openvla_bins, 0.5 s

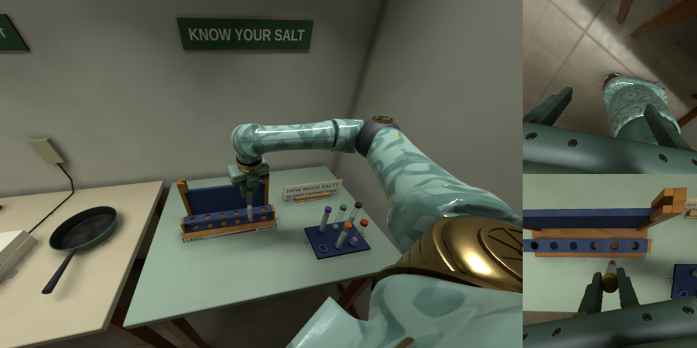R -43 60 574, -7 68 73, 92 -24 32, 22. L -326 560 349, 0 80 60, 79 -37 49, 110. Base. Head -38 37. Camera 1419, 0 -80 -60

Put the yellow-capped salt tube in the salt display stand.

53 116 142 128 128 128 41 128 128 128 128 128 128 255 128 128 128 128 128
